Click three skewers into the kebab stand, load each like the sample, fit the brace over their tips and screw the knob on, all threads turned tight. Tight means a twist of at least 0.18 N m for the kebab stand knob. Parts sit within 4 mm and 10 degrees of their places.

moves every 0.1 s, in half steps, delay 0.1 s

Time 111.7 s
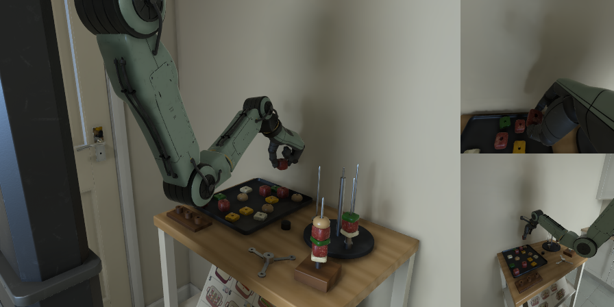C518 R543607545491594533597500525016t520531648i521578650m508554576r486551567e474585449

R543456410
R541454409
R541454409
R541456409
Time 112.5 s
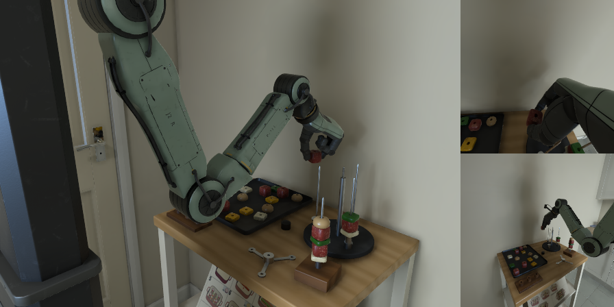C518 R561587505492594534597500524016t520531648i521578650m508554576r486551567e481587437

R542462405
R542466405
R542476403500502500500
R542490403
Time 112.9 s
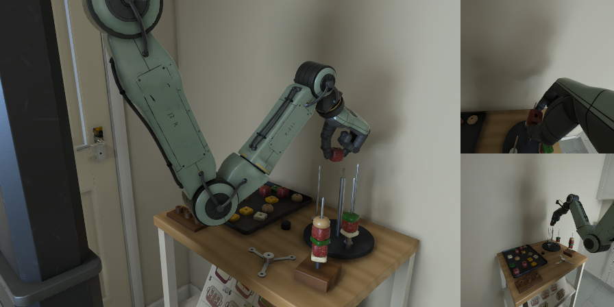C518 R571580484492594534597500523016t520531648i521578650m508554576r486551567e487586431

R534506420
R521520448
R511524474
hold
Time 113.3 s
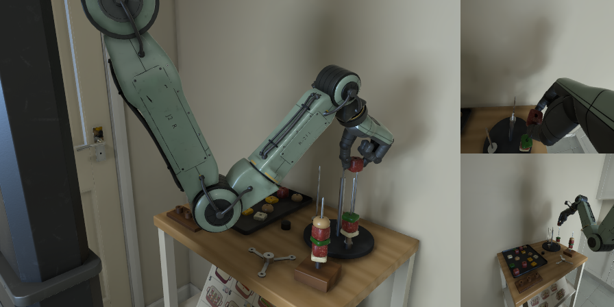C518 R576583471492594534597500523016t520531648i521578650m508554576r486551567e488586426

hold
hold
R500500500498500500500
hold
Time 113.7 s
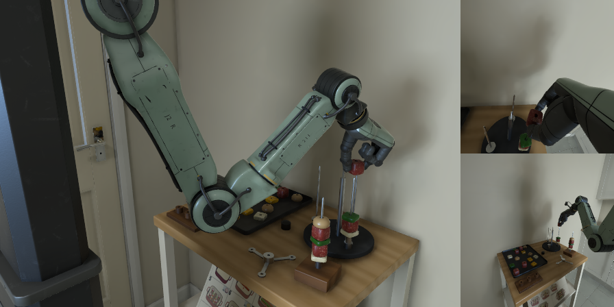C518 R576583471492594533597500523016t520531648i521578650m508554576r486551567e488586426

hold
R498508500
R499516498
R499524498
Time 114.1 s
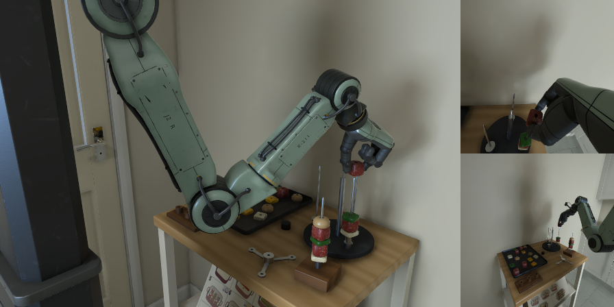C518 R576585471492594533597500523016t520531648i521578650m508554576r486551567e487586426

R498532500
R500546500
R500560500
R500574500
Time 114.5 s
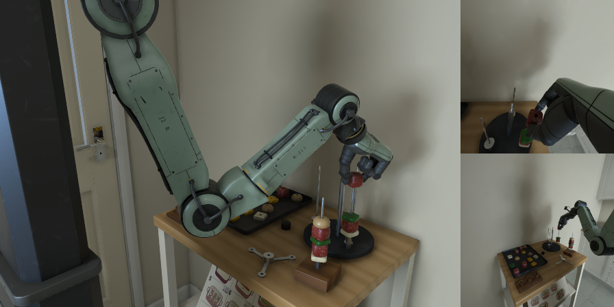C518 R576595471492594533597500523016t520531648i521578650m508554576r486551567e481588425

R500580500
R500572500
R498558500
R498532500
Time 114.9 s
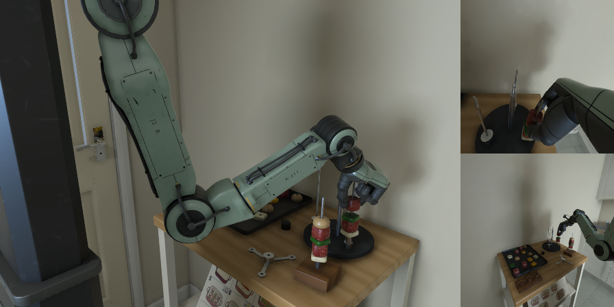C518 R576611471492594533597500523016t520531648i521578650m508554575r486551567e474590423

hold
hold
hold
Rt502508498i501492498
Rt500503500i500497500
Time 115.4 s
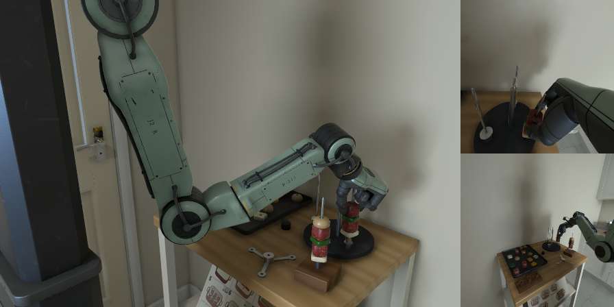C518 R576612471492594533597500523016t520531648i521578650m508554575r486551567e473590423

Rt500499500i500501500
hold
Rt500499500
Ri500501500
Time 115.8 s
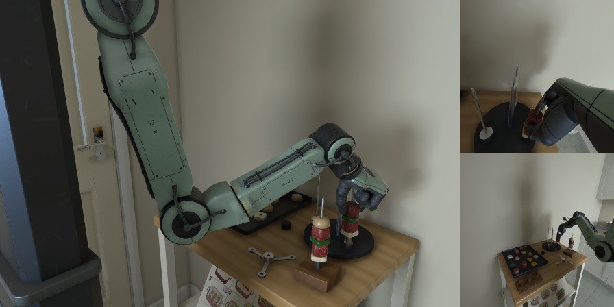C518 R576612471492594533597500523019t520529649i521580650m508554575r486551567e473590423

Rt500497500i500503500
Rt500494500i499508500m500499504r500499504
Rt500493500i499508500m500498508r500499506
Rt500496500m500498509r501499506
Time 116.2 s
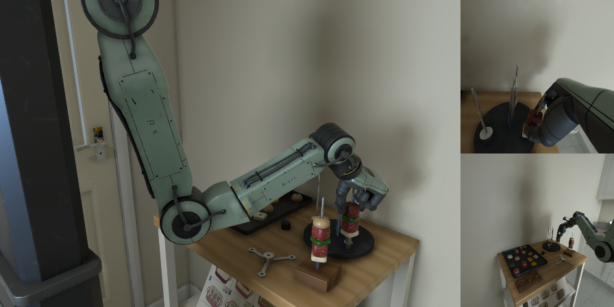C518 R576612471492594533597500523025t520525649i520585650m508553578r486551569e473590423

Rt500499500m500499508r501499507
Rm499500506r500499506
R501498496r500499505
R505486481m500501502r500499503
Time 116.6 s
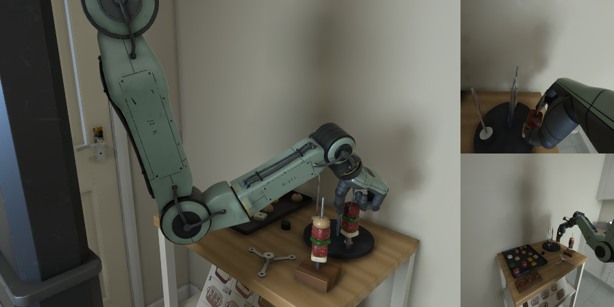C518 R576612470492594533597500523029t520523649i520589650m508552588r486549578e473590423

R503472464500502500500
R475460459498512500500m500501501
R442456469496522499500m500500501
R417462494494528501500
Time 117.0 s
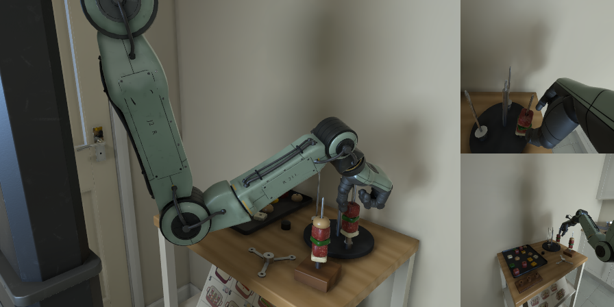C518 R573605463495594533599499516029t520523649i520590650m508553589r487548580e468591421

R404478522494526501500
R410496546494520501500
R425510560496512501500
R435522571495506503500
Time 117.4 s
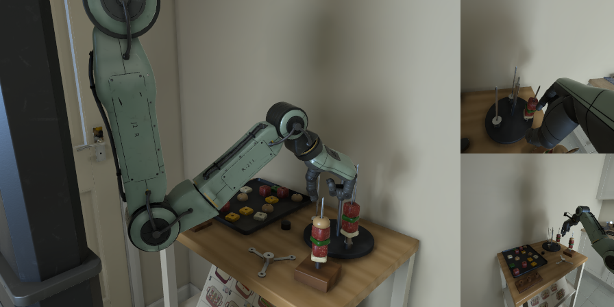C518 R554601469501596529600499499029t520523649i520590650m508552590r487548580e454592419

R438526575495504503500
R439530580
R443532583498500501500
R448532586498500501500
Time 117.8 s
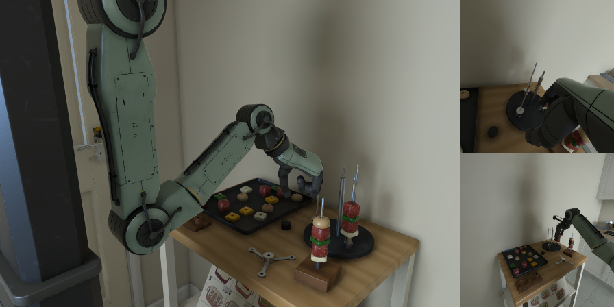C518 R540607486501597526600500495029t520523649i520590650m508552590r487548580e452592417

R454534587498498501500
R459536591496498501500
R467536593496498501500
R478536596498498501500
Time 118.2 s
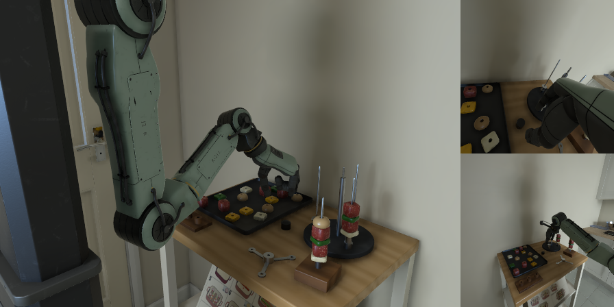C518 R530615506502598522600499496029t520523649i520590650m508552590r487548580e456592424

R488538598496498501500
R497540594496496501500
R501542587498496501500
R503542563498498501500
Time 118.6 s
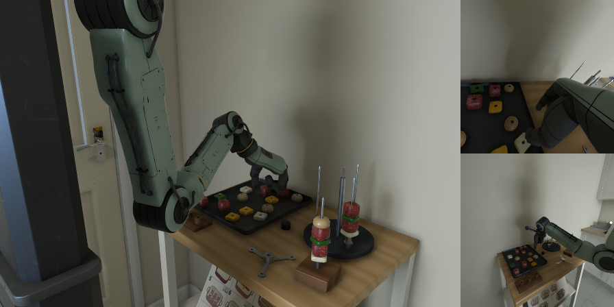C518 R528624527501598518600500497029t520523649i520590650m508552590r487548580e462590439

R503540532
R501528511
hold
hold
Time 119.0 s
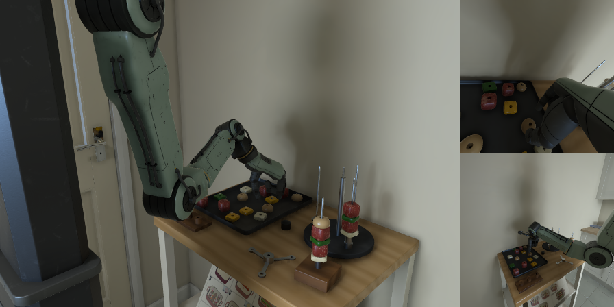C518 R528631534500599517600500498029t520523649i520590650m508552590r487548580e463589442

hold
hold
R500520498500498500500
R499540496
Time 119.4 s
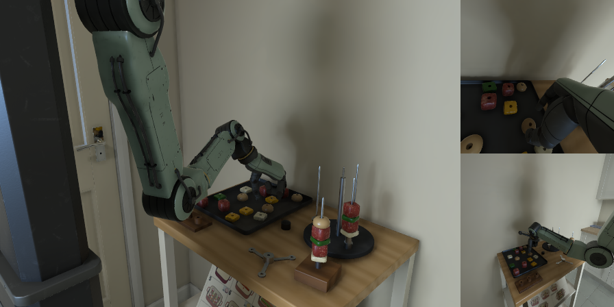C518 R528632533500598518600500498029t520523649i520590650m508552590r487548580e463589441

R499546496
R500540500
R500522500
R500506500
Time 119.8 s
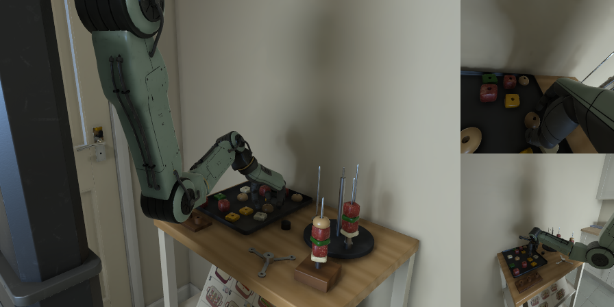C518 R528641533500598517600500499029t519523649i520590650m508552590r487548580e463589440

hold
hold
Rt500504500i500496500
Rt500505500i500495500
Ri500495500
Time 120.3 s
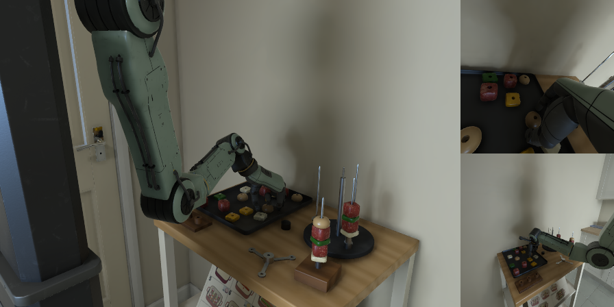C518 R528641533500598518600500499027t520524649i520587650m508552590r487548580e463589440

Rt500505500i500494500
Rt500505500i501494500
Rt500505500i501494500
Rt500506500i501494500
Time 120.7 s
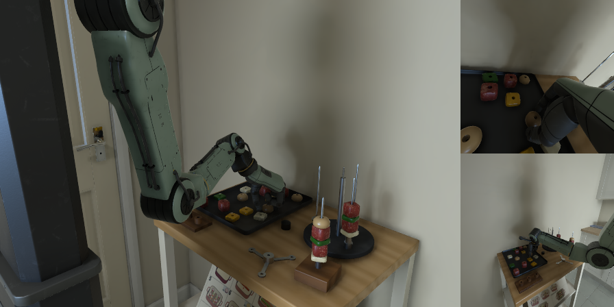C518 R528641533500598518600501499021t520527649i520581650m508552590r487548580e463589440

Rt500504499i500497499
Rt500508498i500494498m500500498r500500498
Rt501512497i501491497m500499496r500500496
Ri501491498
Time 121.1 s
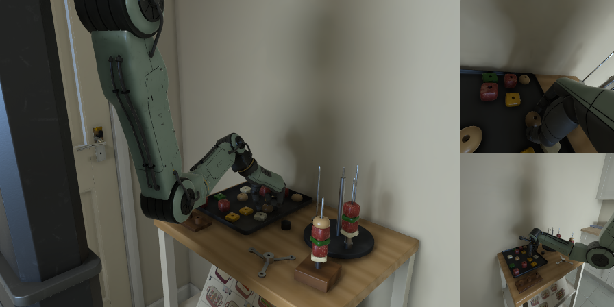C518 R528641533500598518600501499019t520528649i520579650m508552588r487548578e463589440

Ri501491498m500500496r500500496
Rt500511498m500500496r500500497
Rm500500496r500500497
Rm500500496r500501497
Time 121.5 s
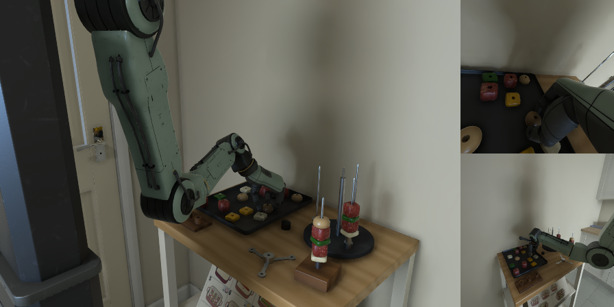C518 R528641533500598518600501499018t520529649i520579650m508552583r487548573e463589440

R502490500
R502468499m500500496r500501497
R510440494t501507499i501494499r500501497
R522422485t500504499i500497499m500501498
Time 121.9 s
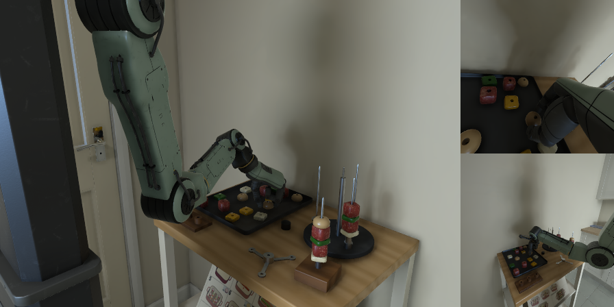C518 R529634532500598518600500499017t520529649i520579650m508552578r487550570e463589440

R535416476498498500500t501505499i501495499r500501500
R541418467t501506499i501494499
R543420459t501508499i501492499m500501500r500501500
R544422455t500509498i501491498m500501499r500501499
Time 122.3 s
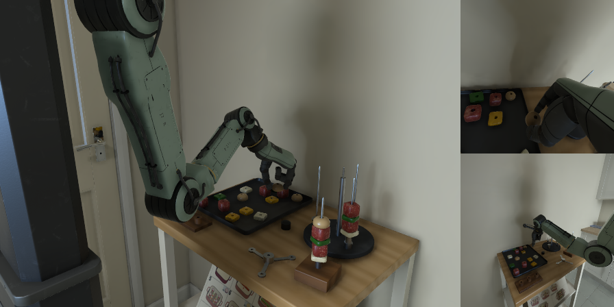C518 R537616525500599517600500500019t520529649i520580650m508553578r487551569e466589441

R543422453498498500500t500510498i501490497r500501498
R543422453
R545424451t501510498m500500499
R546428447500500500500
